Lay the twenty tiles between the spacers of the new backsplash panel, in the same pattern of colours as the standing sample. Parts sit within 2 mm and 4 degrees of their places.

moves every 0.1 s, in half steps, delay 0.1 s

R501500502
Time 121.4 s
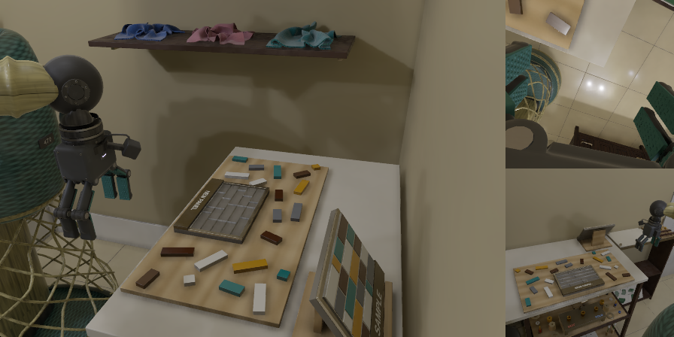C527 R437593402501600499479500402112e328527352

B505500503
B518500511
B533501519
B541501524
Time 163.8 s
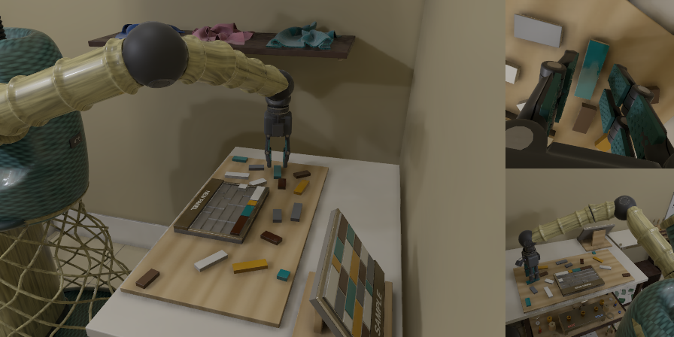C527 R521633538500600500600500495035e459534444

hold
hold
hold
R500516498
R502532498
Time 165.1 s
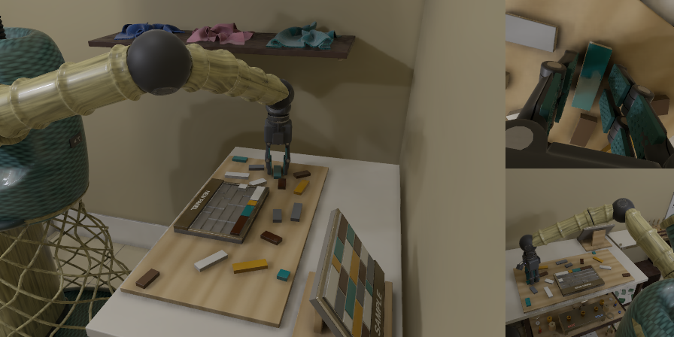C527 R521639538500600500600500495035e460538444

hold
hold
hold
R500478500
R497456496
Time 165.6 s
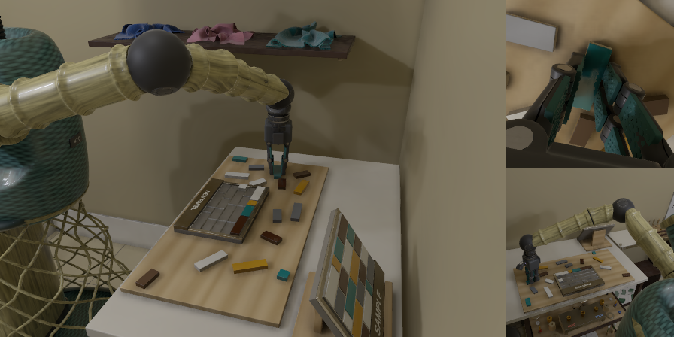C527 R521639538500600500600500495022e460538444

R489452486500502500500
R477464470500504500500
R462482447500510502500e478478441
R450494427500514502500e470478423
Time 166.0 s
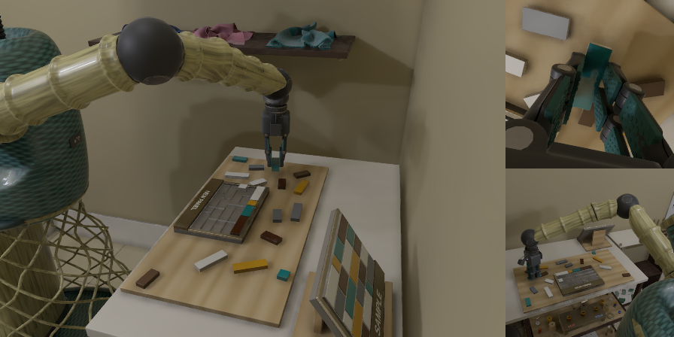C527 R518631535500600500600499494022e457531440

R442500418500514502500e465476419
R442498418500514500500e461474420
R442498418498514500500e459476423
R442500418498514502500e456478425
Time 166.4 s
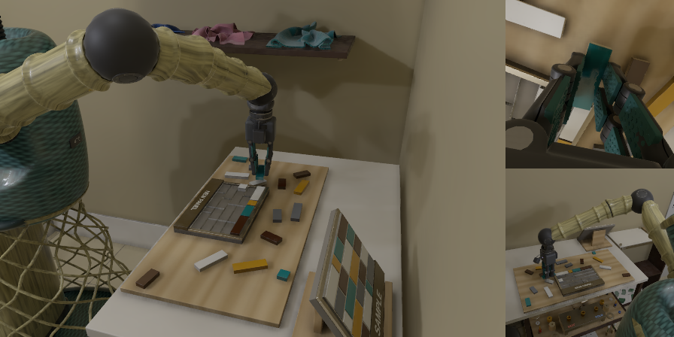C527 R506630518501600500599499483022e449526423

R445500422500514502500e454482428
R448500429500512502500e456484434
R460508447498510502500e470494453
R477518466498506500500e486506472
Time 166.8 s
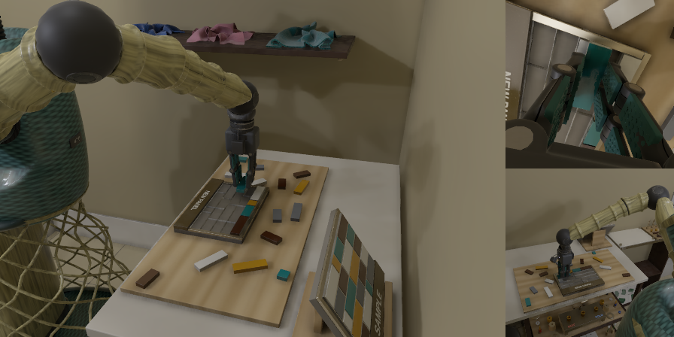C527 R494630501500600501596500473022e439522407

R491516486498504500500e496504489
hold
R498498500
hold
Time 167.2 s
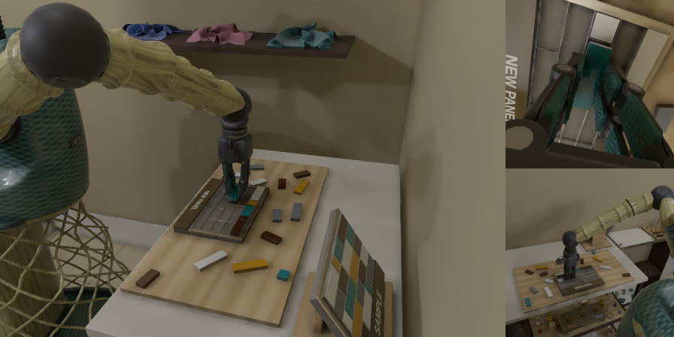C527 R491633497500600500595500470022e437522403

R500500500
hold
hold
R500506502500498500500
R500514502
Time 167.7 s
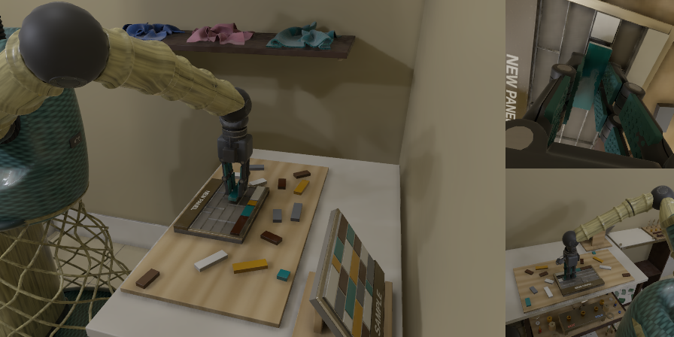C527 R491633497500600500595500470022e437522403

R500516500
R500512500
R500506500
R500502500500500500513
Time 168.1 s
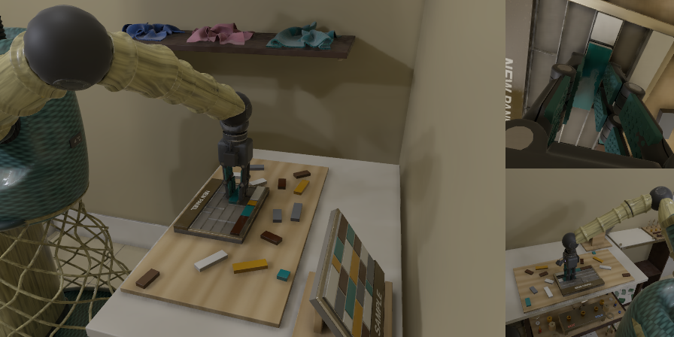C527 R491636497500600500596500471022e438523404

hold
hold
hold
hold
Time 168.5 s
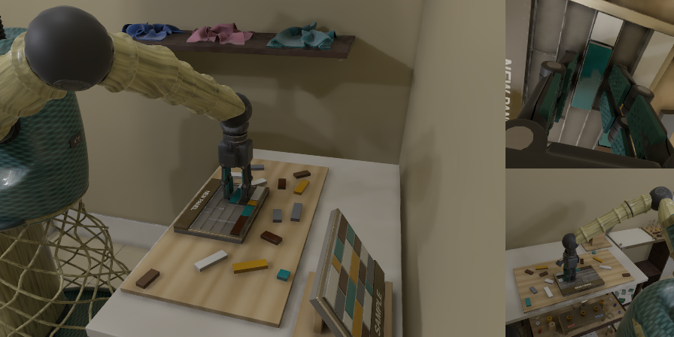C527 R491636497500600500596500471035e438523404

hold
R500484502
R503470504
R518468508500502500500e499494504
R542478516500504500500e514504518
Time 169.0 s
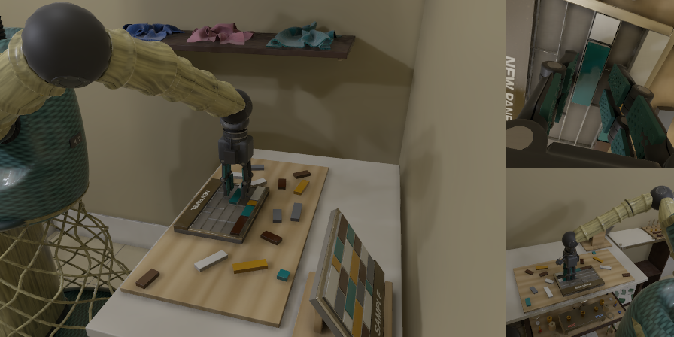C527 R491633497500600500596500471036e437522404

R577492529500508500500e533514542
R605498542500510500500e546522562
R614502546500510500500e550530571
R613502544500510498500e548532574
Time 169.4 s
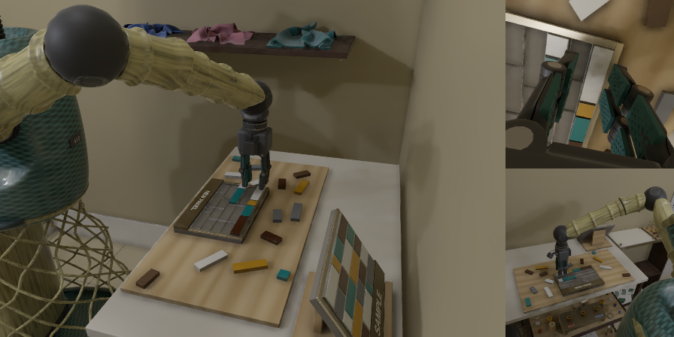C527 R507630502499600500594501466036e444525412

R609500541500510498500e546534572
R600502540500510498500e541536571
R576514529500508498500
R549522518
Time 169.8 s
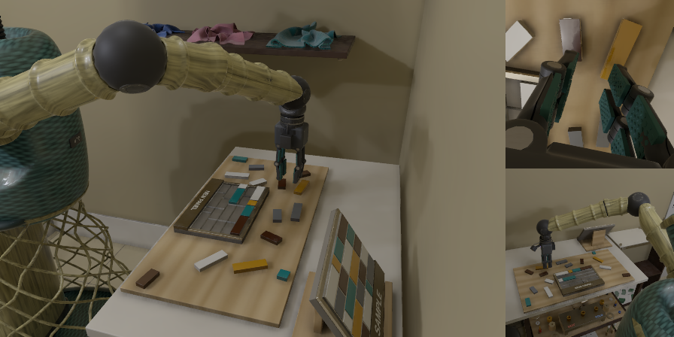C527 R530630511499600500591501459036e454532428

R522514508
R507506503
hold
hold
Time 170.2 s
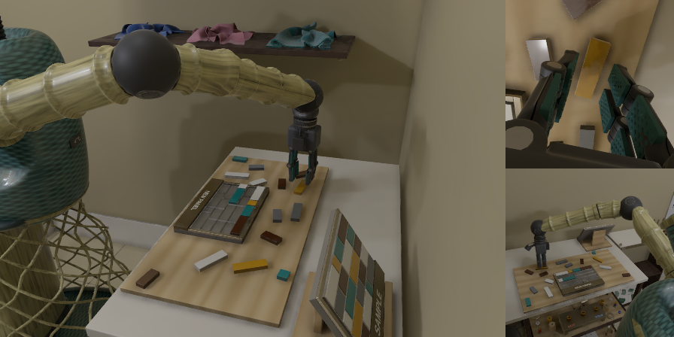C527 R537633513499600500590501457036e457536433

R500518502500502500500
R500532502
R500530502500502500500
R500516500
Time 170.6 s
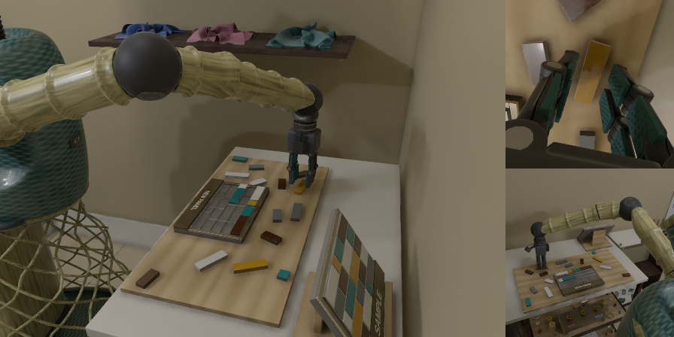C527 R537637514499600500590501457036e458538434

R500506500
hold
hold
R498500500500500500482
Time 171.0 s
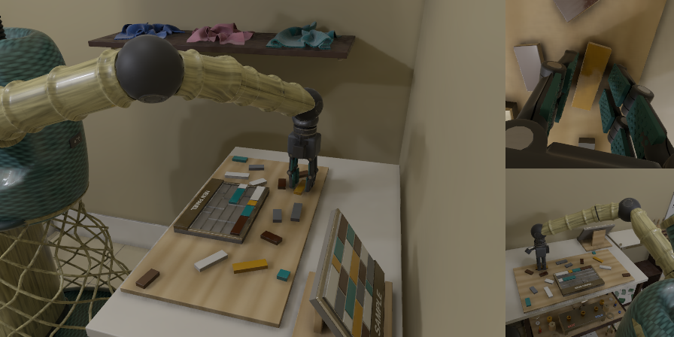C527 R537639514500600500590500456036e458539434

R498500500e501506496
hold
hold
hold
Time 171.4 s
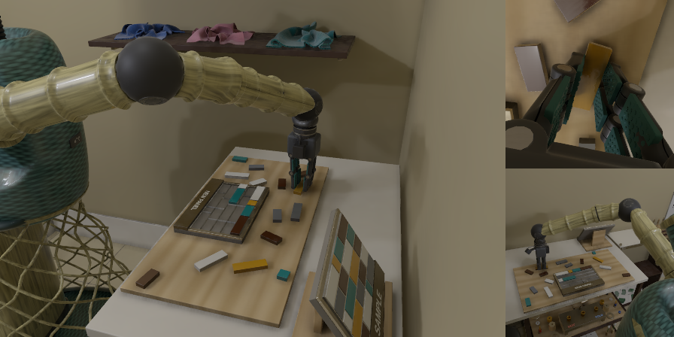C527 R537639514500600500590500456022e458539434

hold
R500478500
R498456498
R481452490500498500500
R462466475500496500500e477472458
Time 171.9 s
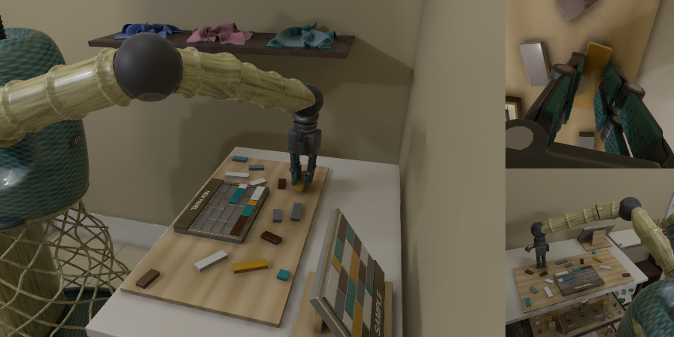C527 R537635514500600500590500456022e457536433

R435482452500494500500e465470432
R411494435500492500500e453466412
R397498429500492502500e448470407
R397498427500492502500e442472408
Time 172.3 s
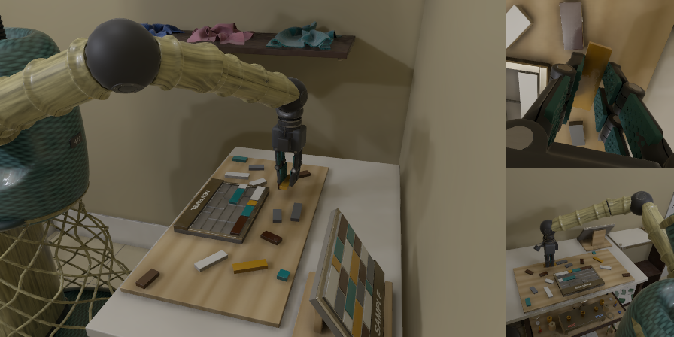C527 R524630504501600500592499460022e450529420

R397500427498490502500e439476411
R397500429498490502500e437482415
R402498432500492502500e436486419
R411500437500494502500e440490427
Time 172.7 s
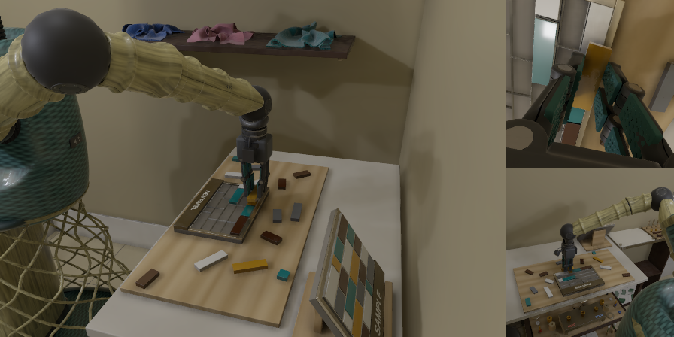C527 R501630489501600500594499466022e436524400

R433510453498494502500e458500447
R457518470498496502500
R479516486
hold
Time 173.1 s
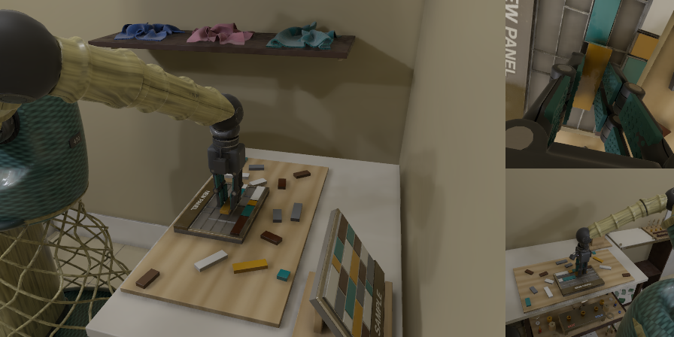C527 R486632478500600500595500470022e426523388

hold
hold
hold
R502508502
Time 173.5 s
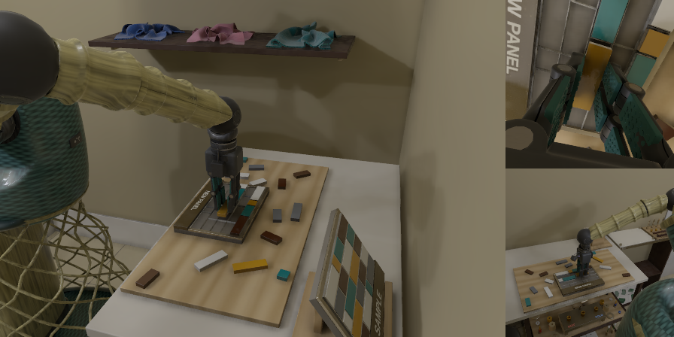C527 R485633478500600500595500470022e425523388

R502514502500498500500
R500514502
R500510502
R500506500
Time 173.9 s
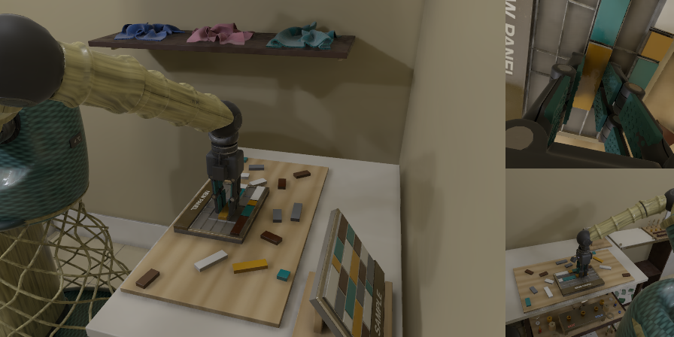C527 R485635478500600500596500471022e426524388

R500502500500500500513
hold
hold
hold
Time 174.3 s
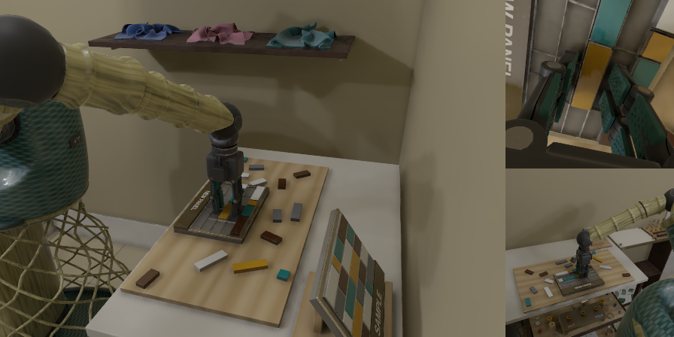C527 R485636478500600500596500471036e427524388

hold
hold
R500484500
R502470500500498500500
R509470494500488500500e490498490
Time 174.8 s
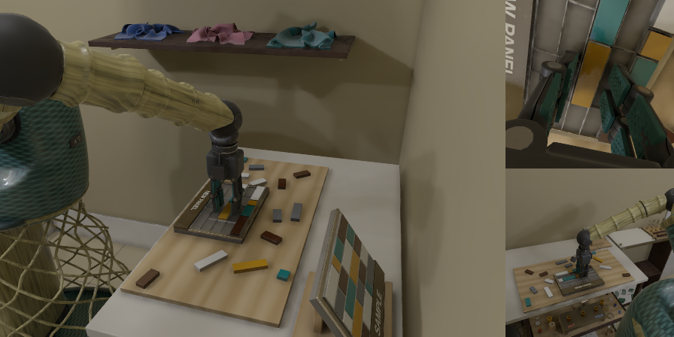C527 R486634478500600500596500471036e426524388

R519480484500476500500e493510485
R536490468500458500500e494520481
R546498458500440500500e497530476
R552500455500434500500e499534478
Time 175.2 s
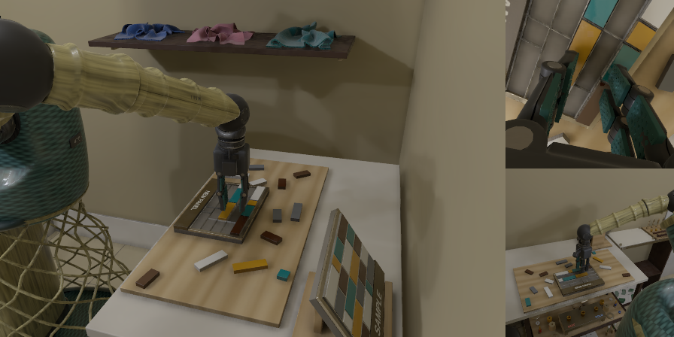C527 R491630473500600500600500496036e424525385

R556500454500432500500e500532480
R554502454500432500500e501532484
R554500454502432498500e501530485
R552502455502434498500e501528487
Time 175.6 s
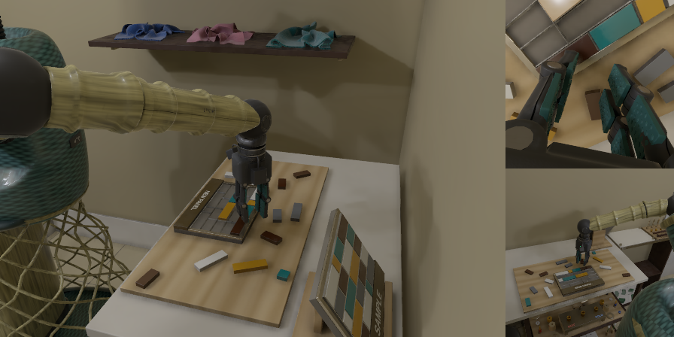C527 R503630462499600500589501546035e424533381

R547504460500440498500e505526493
R535512472500456500500
R523518481500472500500
R509514492500486498500
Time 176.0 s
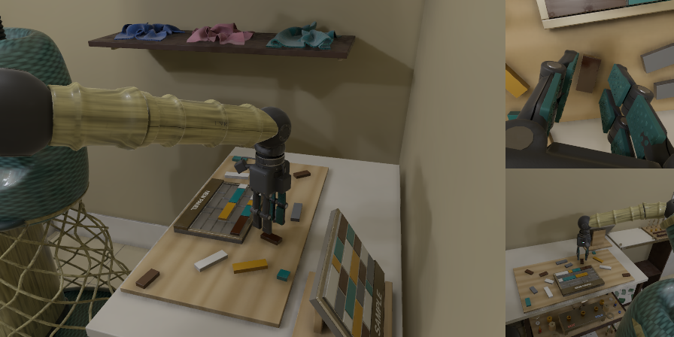C527 R512632454499600501565500576035e425538379

hold
hold
hold
R500500500
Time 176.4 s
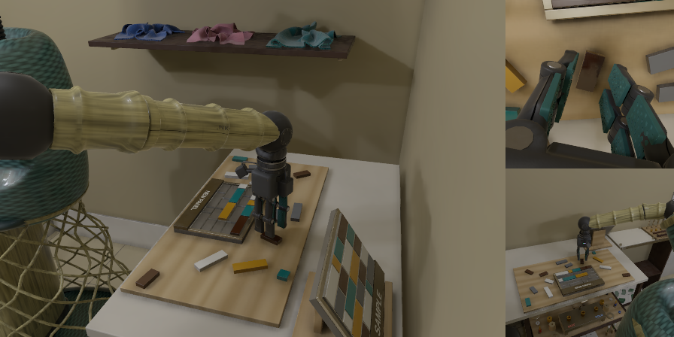C527 R513633454500600500562500578036e426540379

R500510500
R502526502
R502532502
R500522502
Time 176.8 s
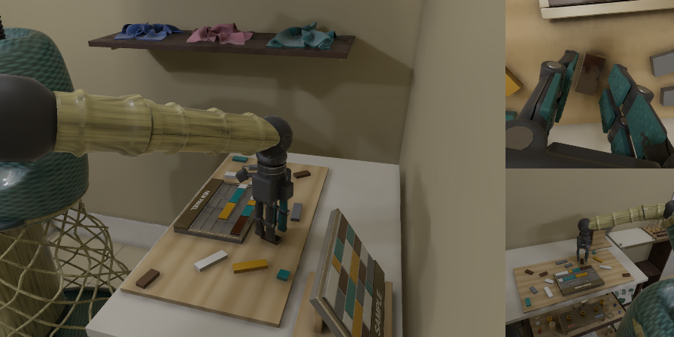C527 R513637454500600500562500578036e426540379

R498510500
hold
R500502500
R500502500498500500482
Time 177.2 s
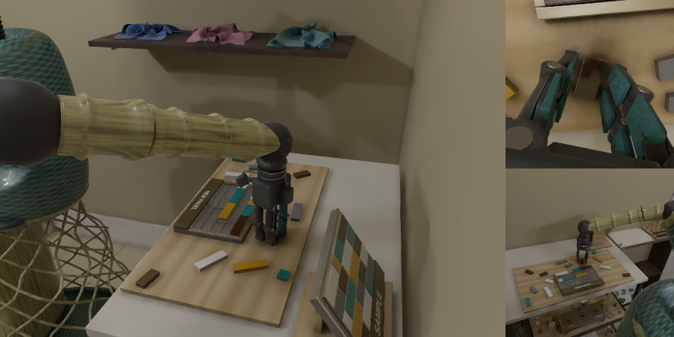C527 R513639454500600500562500578036e427541379

hold
R500498502500500500500
hold
hold
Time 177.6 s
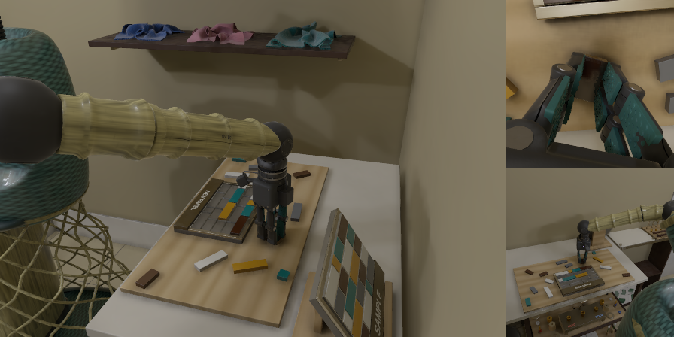C527 R513639454500600500562500578022e427541380

hold
R500476500e495498495
R498454502500502500500e488488492
R489454504500512500500
R475468507500524500500
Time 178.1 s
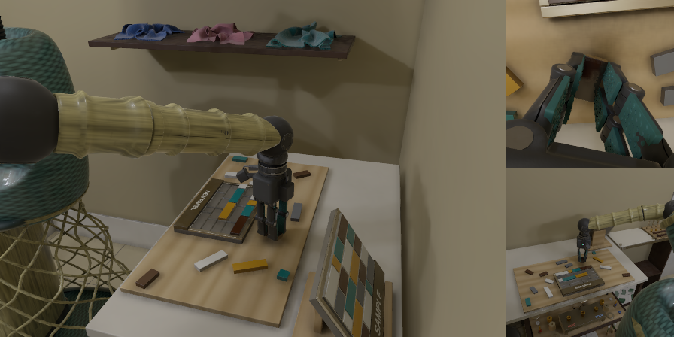C527 R513634453500600500563500578022e426540379

R457484511500542500500
R442494516500560502500e478476490
R436498517498568502500e477478488
R436498517498568502500e478478490
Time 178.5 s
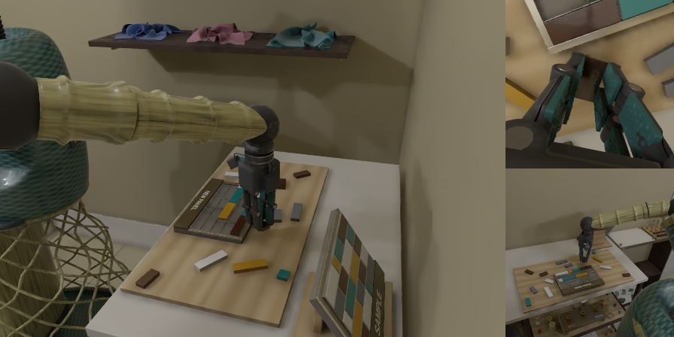C527 R504630456500600500583499555022e422535377

R436498517500568500500e476476491
R434500518500568500500e478476494
R438498517500566502500e481476496
R444500516500560502500e483480497
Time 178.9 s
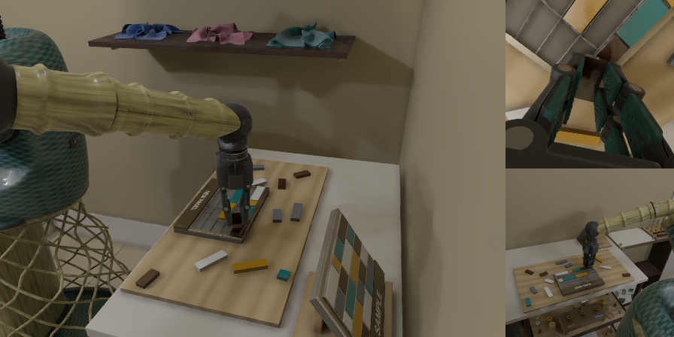C527 R490630460501600500600499507022e416530375

R458510513500546502500e491490498
R473516508500528502500
R488514502500514502500
hold
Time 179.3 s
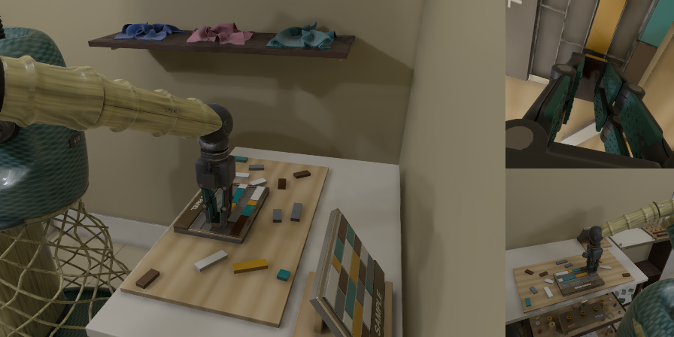C527 R481632462500600500596500472022e414527375

hold
hold
hold
R500506502
R500512502
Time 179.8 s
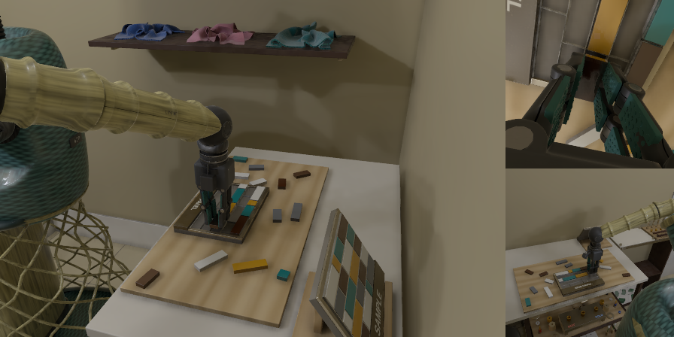C527 R480633462500600500595501470022e414527375

R500514500
R500512500
hold
R500502500500500498513
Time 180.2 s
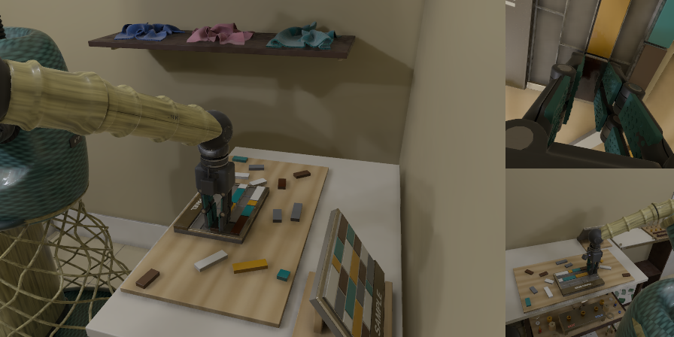C527 R481636462500600500596501470022e415528375

hold
hold
hold
hold
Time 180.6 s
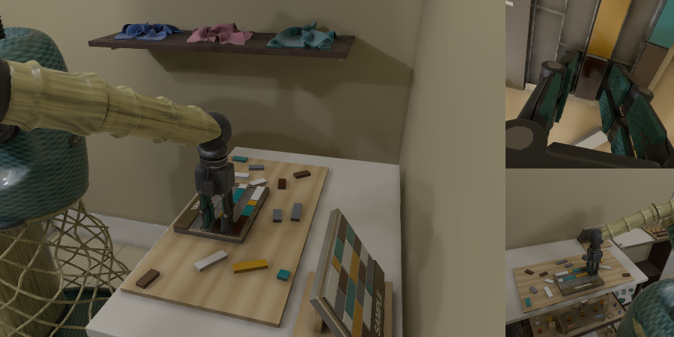C527 R481636462500600500596500470035e415528375

hold
R498484502
R503470504
R516468507500496500500e501494506
R533478513498492502500e518500517
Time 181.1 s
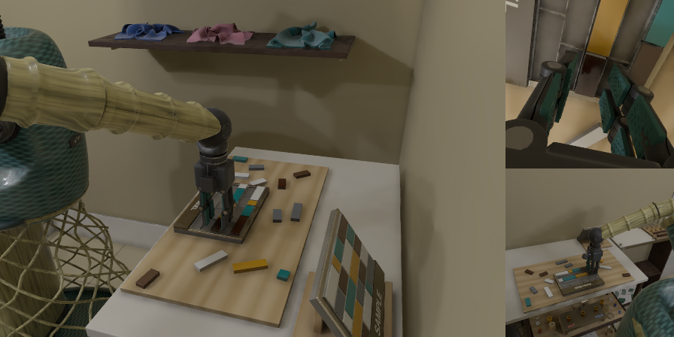C527 R481633463500600500595500470035e414526375

R561492526500488502500e540504535
R583498536500484500500e557508549
R592500540500482498500e562512554
R592500540500482498500e561514557
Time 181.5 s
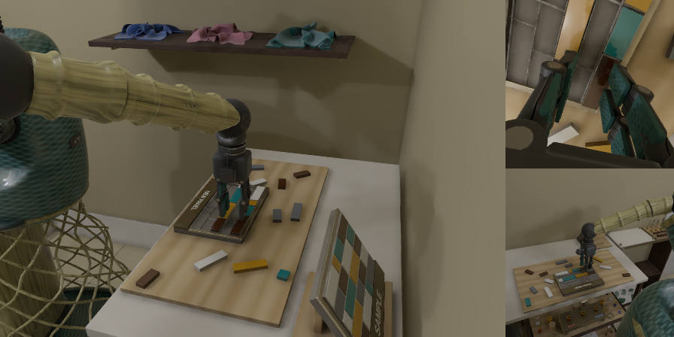C527 R493630467499600500598501479035e422527382

R587500537500484498500e557516556
R581502534500486498500e549518551
R561512526500488498500
R538520517500492498500
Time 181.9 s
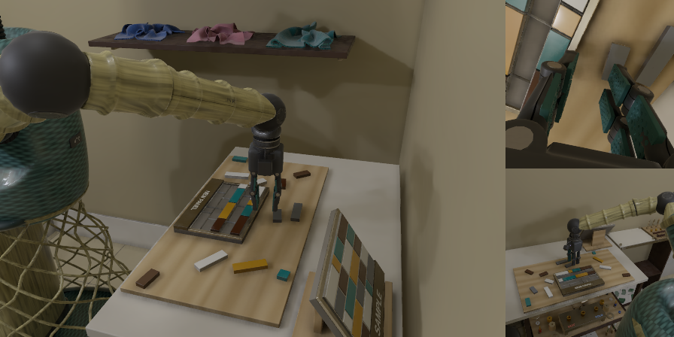C527 R512630475499600500600501491035e435531394

R518516507
hold
hold
hold
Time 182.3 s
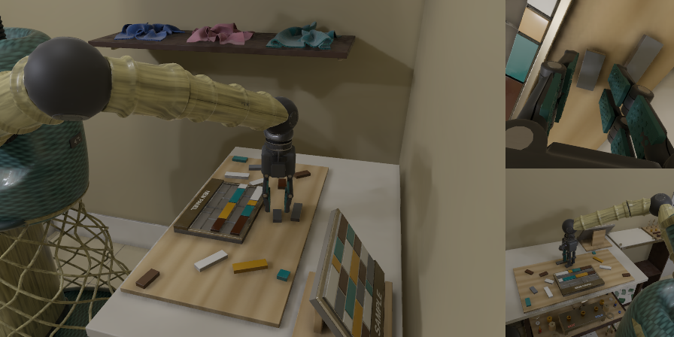C527 R518633477500600500600500494035e439533397

R500518502500498500493
R500534502
R500530500
R500514500
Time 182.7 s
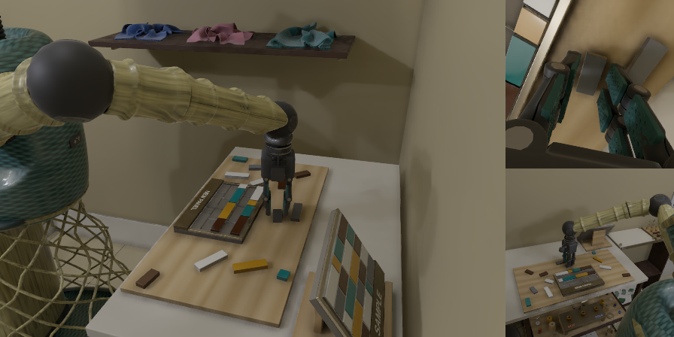C527 R517637477500600500600500495028e440534398

R498506500
hold
hold
R500500502500500500489
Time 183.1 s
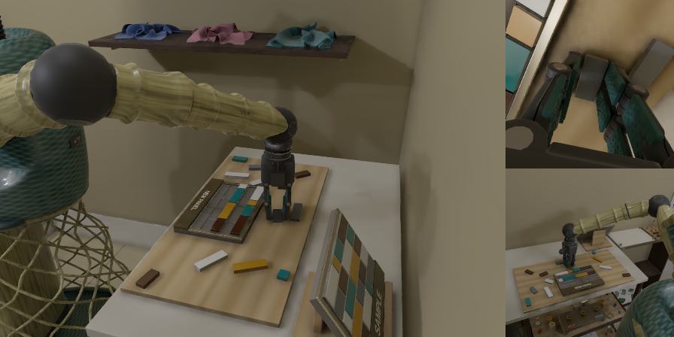C527 R517639477500600500600500495028e440535398

hold
hold
hold
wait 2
R500476500e494498491
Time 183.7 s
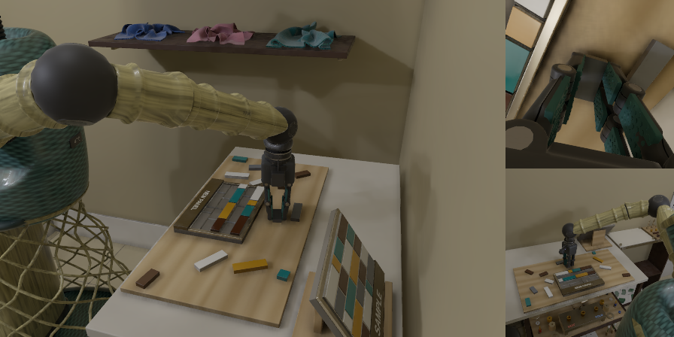C527 R518639477500600500600500495022e440535398

R498454502
R489454517500504500500
R477468535500508500500
R460484561500516500500
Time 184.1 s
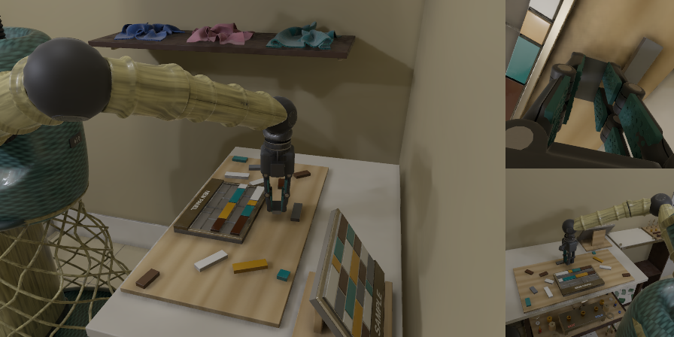C527 R517632478500600500600500494022e439532398

R446494583500522500500e512474538
R441498590500524502500e515478544
R446502583500522502500e515478544
R457510560500518502500e514486536
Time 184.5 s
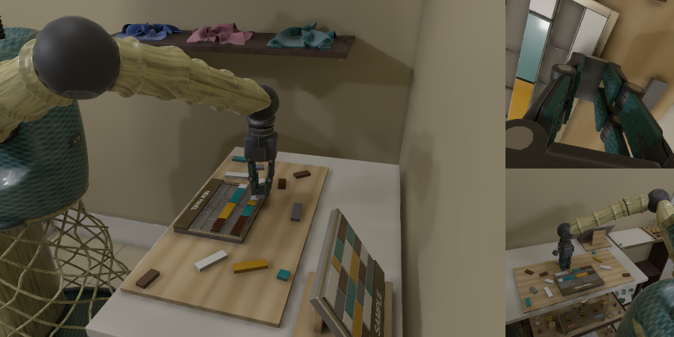C527 R506630495500600500598500480022e441526405

R473516538500512500500e511496524
R488514519e506502511
hold
hold
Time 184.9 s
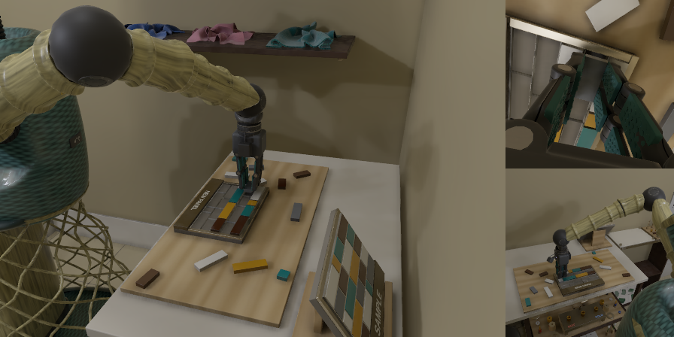C527 R500633504500600499596500471022e443524412

hold
R502504500
R502508500
R500508500
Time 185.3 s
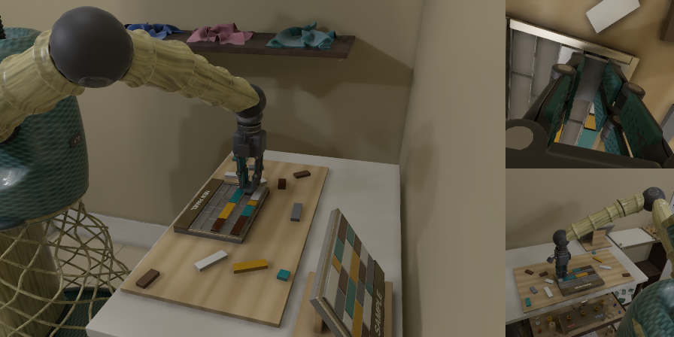C527 R500633504500600500596500471022e443525412

R500506500
R500504500
R500502500500500500513
hold
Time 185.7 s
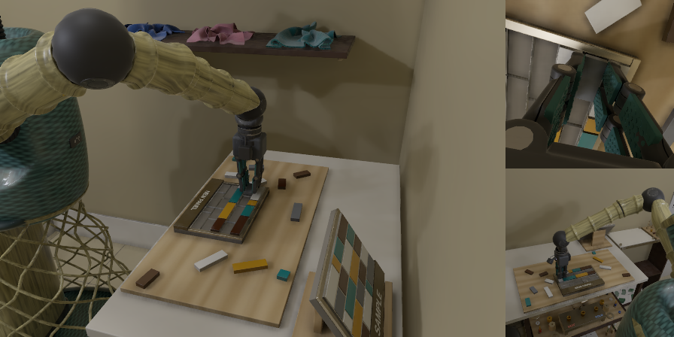C527 R500635504500600500596500471022e444525412

hold
hold
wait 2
R500484500
R502470502
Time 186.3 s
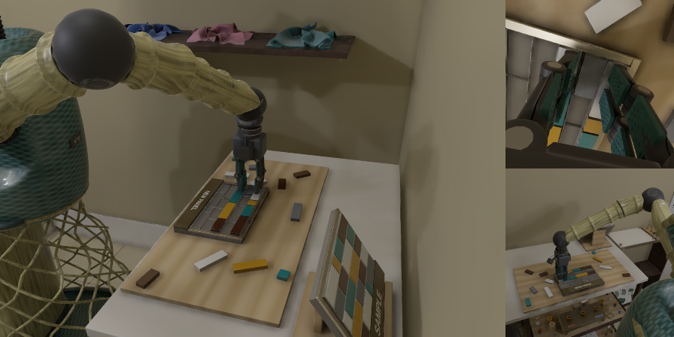C527 R500635504500600500596500471035e444525412

R512474510500498500500
R529488521500492500500
R552498536500486500500e528522535
R569500549500484500500e539534549
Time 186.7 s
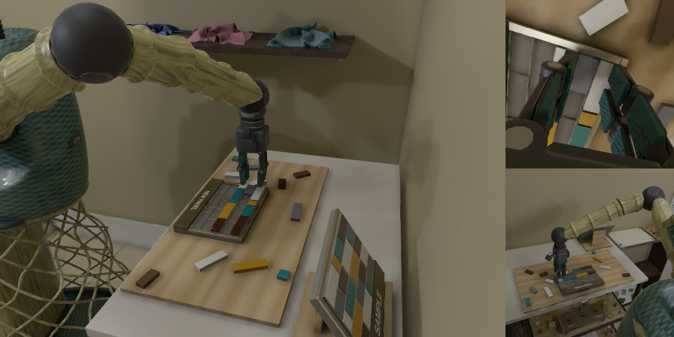C527 R503630506500600500596500473035e444524414

R574500552500482500500
R569502547500482500500
R552512536502488498500
R533520522502492498500
